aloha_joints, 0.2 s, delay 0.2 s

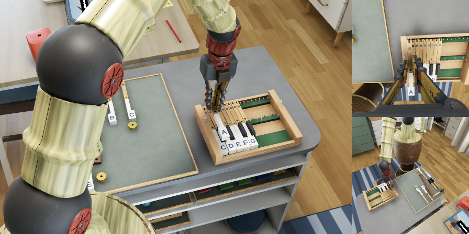R joints 29 34 32 77 2 38 133, 585 -298 845, -1 2 -100, 29 -96 -2, 11. Torso joints 252. Base. Camera -278 -196 1754, 66 1 -75, 2 -100 1
[0.501, 0.591, 0.553, 1.348, 0.027, 0.661, 2.329, 0.09, 0.252, 0.000, 0.000, 0.000]

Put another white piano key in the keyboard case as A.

[0.608, 0.783, 0.454, 1.125, 0.013, 0.783, 2.236, 0.00, 0.252, 0.000, 0.000, 0.000]
